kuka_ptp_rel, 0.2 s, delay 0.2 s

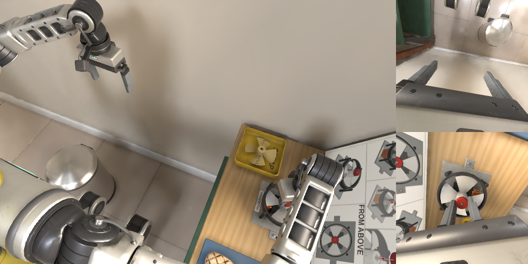R joints 37 86 -30 81 -95 96 143, 366 -572 86, 0 0 -100, -50 87 0, 27. L joints 100 14 -74 84 -82 109 -108, 439 24 226, 0 0 -100, 0 100 0, 110. Torso joints 238. Base. Camera 73 -409 749, 50 20 -84, 41 -91 2

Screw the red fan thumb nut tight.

R: PTP_REL {A1 0.08, A2 -0.02, A3 0.03, A4 0.00, A5 -0.03, A6 0.11, A7 0.01}
R: GRIP(59.7)
